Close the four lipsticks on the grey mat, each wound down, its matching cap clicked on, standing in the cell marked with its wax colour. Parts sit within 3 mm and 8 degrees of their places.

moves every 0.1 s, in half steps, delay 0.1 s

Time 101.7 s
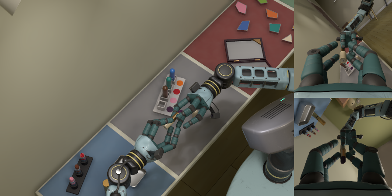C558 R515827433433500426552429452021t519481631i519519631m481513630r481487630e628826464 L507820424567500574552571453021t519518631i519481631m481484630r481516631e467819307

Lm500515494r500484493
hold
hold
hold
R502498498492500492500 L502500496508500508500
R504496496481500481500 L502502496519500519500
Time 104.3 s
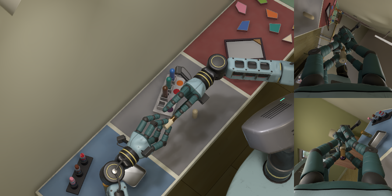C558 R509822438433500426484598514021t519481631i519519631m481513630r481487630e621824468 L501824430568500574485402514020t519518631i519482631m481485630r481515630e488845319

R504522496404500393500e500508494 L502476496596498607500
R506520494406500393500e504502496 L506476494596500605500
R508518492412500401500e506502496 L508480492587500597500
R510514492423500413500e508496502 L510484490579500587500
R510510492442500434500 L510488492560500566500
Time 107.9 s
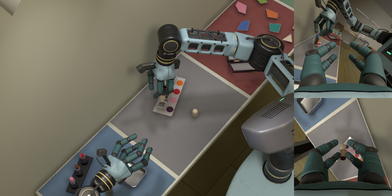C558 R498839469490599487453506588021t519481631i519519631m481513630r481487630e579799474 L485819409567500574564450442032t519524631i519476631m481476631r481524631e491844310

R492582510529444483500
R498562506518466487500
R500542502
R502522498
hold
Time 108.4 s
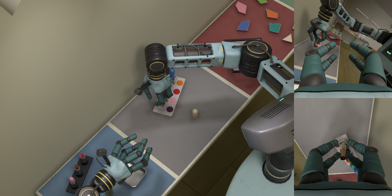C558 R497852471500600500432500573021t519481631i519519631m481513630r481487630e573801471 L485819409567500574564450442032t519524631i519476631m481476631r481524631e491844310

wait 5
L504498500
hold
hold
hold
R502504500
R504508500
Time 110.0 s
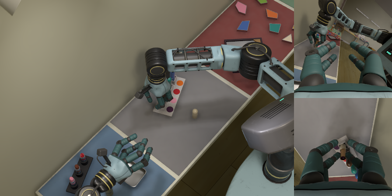C558 R497857471500600500432501574021t519481631i519519631m481513630r481487630e574803471 L485819409567500574564450442032t519524631i519476631m481476631r481524631e491844310

R502518498
hold
hold
R502500500
hold
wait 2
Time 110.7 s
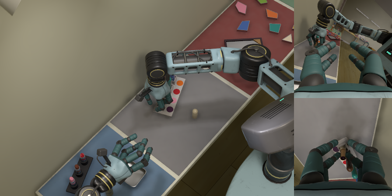C558 R497860470500600500432500573021t519481631i519519631m481513630r481487630e574805470 L485819409567500574564450442032t519524631i519476631m481476631r481524631e491844310

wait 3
R502500500m500492497r500508497
Rm500499500r500500499
Rt500498500i500502500m500502500r500498500
R502498500t500495500i500505500m500504500r500496500
R502486500t500496500i500504500m500504500
R504470500
R514448496m500505500r500496500
R530434491
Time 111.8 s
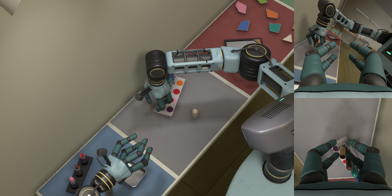C558 R497857471500600500432500573029t519477631i519522631m481518631r481482630e574803471 L485819409567500574564450442032t519524631i519476631m481476631r481524631e491844310

R561440482t500501500r500496501e551482528
R591458473i500499500e579488535
R617488466e603498536
R627514464r500499500
R613536466
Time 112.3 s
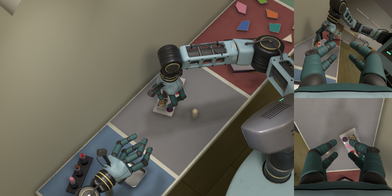C558 R512849466499600501432499573028t519478631i519522631m481521631r481478631e591801478 L485819409567500574564450442032t519524631i519476631m481476631r481524631e491845310

R587546473m500501501
R553542482
R528532491
R510520496
hold
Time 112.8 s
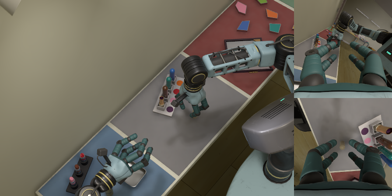C558 R526856462500600500432500573028t519478631i519522631m481522631r481478631e601804478 L485819409567500574564450442032t519524631i519476631m481476631r481524631e491845310

hold
hold
hold
R502506498
R502514498
R502528498
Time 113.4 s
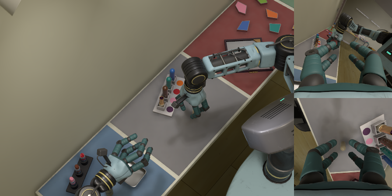C558 R526858462500600500432500573028t519478631i519522631m481522632r481478631e601805478 L485819409567500574564450442032t519524631i519476631m481476631r481524631e491845310

R502540500
R502538500
R502530500
R502518498
hold
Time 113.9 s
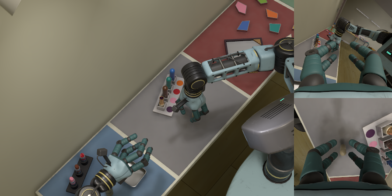C558 R526865462501600500432501573028t519478631i519522631m481522632r481478631e601807478 L485819409567500574564450442032t519524631i519476631m481476631r481524631e491845310

hold
hold
hold
Rt500504500i500496500m500488499r500511500
Rm500485496r500514497
Rt500503500i500497500m500485496r500515496
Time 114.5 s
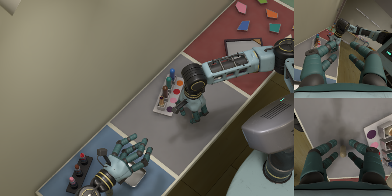C558 R526865462500600500432500573023t519481631i519519631m481515631r481484631e601807478 L485819409567500574564450442032t519524631i519476631m481476631r481524631e491845310

Rm500484494r500516494
Rm500484493r500516493
Rr500516493
hold
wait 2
R498488500
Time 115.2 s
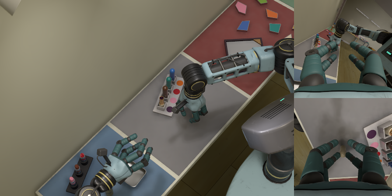C558 R526865462500600500432500573021t519482631i519518631m481513630r481486630e601807478 L485819409567500574564450442032t519524631i519476631m481476631r481524631e491845310

R494472500502500500500
R474444505504500498500
R450420508506500494500
R418404515510500490500
R391400520513500486500
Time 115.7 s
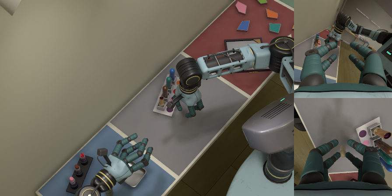C558 R519854464503600503432500573021t519482631i519518631m481513630r481486630e592804477 L485819409567500574564450442032t519524631i519476631m481476631r481524631e491845310

R379414520517500483500e352442457
R381438520517500483500
R404474515516500487500
R432504512512500492500
R462520507508498496500
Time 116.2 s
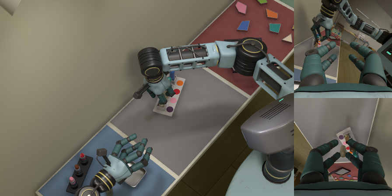C558 R497843468515598512432501574021t519482631i519518631m481513630r481486630e566795467 L485819409567500574564450442032t519524631i519476631m481476631r481524631e491845310

R482522505
hold
hold
R502502500
hold
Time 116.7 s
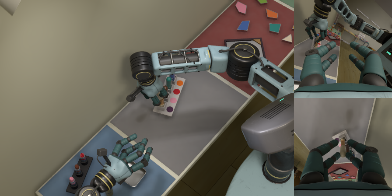C558 R495846468515598514432500573021t519482631i519518631m481513630r481486630e563796465 L485819409567500574564450442032t519524631i519476631m481476631r481524631e491845310

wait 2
R504502500
R504506500
R506508500
R506508502
R508506504498500502500
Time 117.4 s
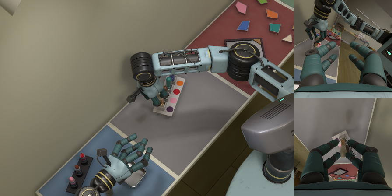C558 R495847469515598514432500573021t519482631i519518631m481513630r481486630e563796465 L485819409567500574564450442032t519524631i519476631m481476631r481524631e491845310

R508504506496500506500
R512504508486500512500
R512506510479500521500
R514516510479502521500
R510524508483502519500
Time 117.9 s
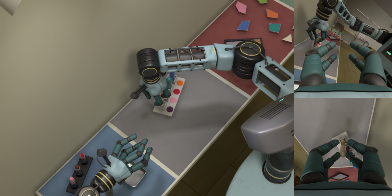C558 R497849470506600505432500573021t519482631i519518631m481513630r481486630e570799470 L485819409567500574564450442032t519524631i519476631m481476631r481524631e491845310

R506530504
R502530500494500506500
R502528498
R502526498
R502524498
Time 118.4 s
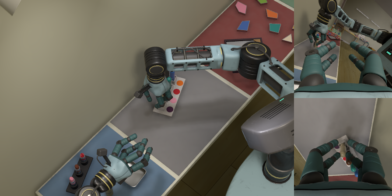C558 R497855470501600500432500573021t519482631i519518631m481513630r481486630e573803471 L485819409567500574564450442032t519524631i519476631m481476631r481524631e491845310

R502526498
R502528500
R500528502
hold
R502524500
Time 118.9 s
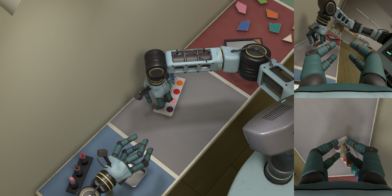C558 R497856470501600501432500573021t519482631i519518631m481514629r481486629e572803470 L485819408567500574564450442032t519524631i519476631m481476631r481524631e491844310

hold
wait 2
R502518502
R502512502
R504504502
R504494502
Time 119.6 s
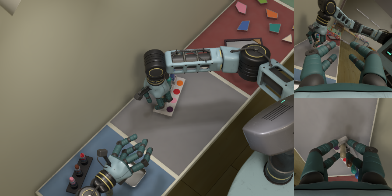C558 R497856470501600501432500573021t519482631i519518631m481514629r481486629e572803470 L485819409567500574564450442032t519524631i519476631m481476631r481524631e490845310

R504488500
R502488500
R502488498 L504498498
hold
hold
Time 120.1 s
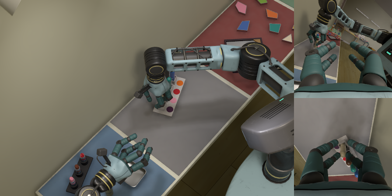C558 R497854470501600500432500573021t519482631i519518631m481513630r481487630e573803471 L485819409567500574564450442032t519524631i519476631m481476631r481524631e491845310

hold
hold
R502502500
R502506500
R502508500
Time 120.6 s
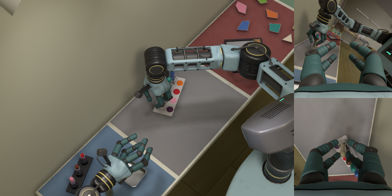C558 R497854470501600500432500573021t519482631i519518631m481513630r481487630e573803471 L485819409567500574564450442032t519524631i519476631m481476631r481524631e491845310

R502508500
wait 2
Rm500488496r500512496
R502502500m500496499r500504499
Rt500499500i500501500m500501500r500499500
Rt500496500i500504500m500503500r500497500
Rt500494500i500506500m500505500r500495500
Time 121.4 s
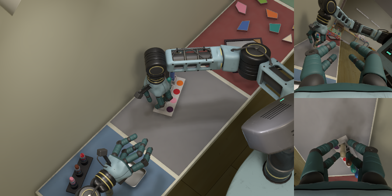C558 R497855470501600500432500573021t519481631i519519631m481515630r481485630e573803470 L485819409567500574564450442032t519524631i519476631m481476631r481524631e491845310

Rt500491500i500509500m500513500r500487500
Rm500513501r500486501
Rm500509501r500491501
hold
hold
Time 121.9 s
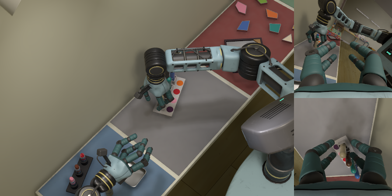C558 R497856470501600500432500573040t519472631i519528631m481528631r481472631e573803470 L485819409567500574564450442032t519524631i519476631m481476631r481524631e491845310

hold
R502494500
R502484500
R502464500
R504444498e500470506
R514430492
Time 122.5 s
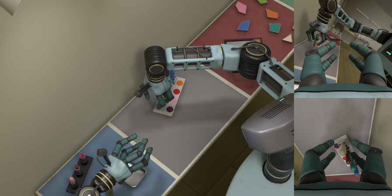C558 R497851470501600500432500573040t519472631i519528631m481528631r481472631e573801471 L485819409567500574564450442032t519524631i519476631m481476631r481524631e491845310

R529428483
R557444466
R584462449
R612482432
R629492423
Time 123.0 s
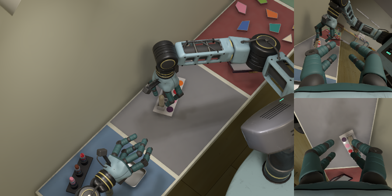C558 R509840463500600501432499573040t519472631i519528631m481528631r481472631e583798476 L485819409567500574564450442032t519524631i519476631m481476631r481524631e491845310

R631498421
R620500428e581504515
R594500443
R565500460
R537502477
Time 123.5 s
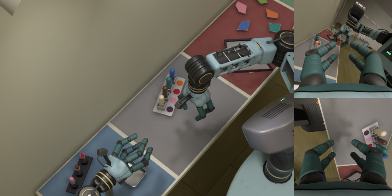C558 R531840450500600501432499573040t519472631i519528631m481528631r481472631e599800479 L485819409567500574564450442032t519524631i519476631m481476631r481524631e491844310

hold
hold
hold
hold
hold
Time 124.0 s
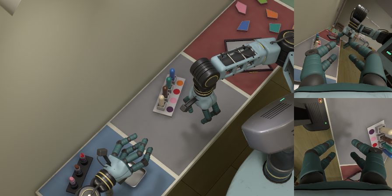C558 R533840448501600500432500573040t519472631i519528631m481528631r481472631e600800479 L485819409567500574564450442032t519524631i519476631m481476631r481524631e491844310

hold
hold
hold
hold
hold
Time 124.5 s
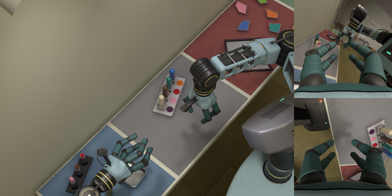C558 R533840448501600500432500573040t519472631i519528631m481528631r481472631e600800479 L485819409567500574564450442032t519524631i519476631m481476631r481524631e491844310

done
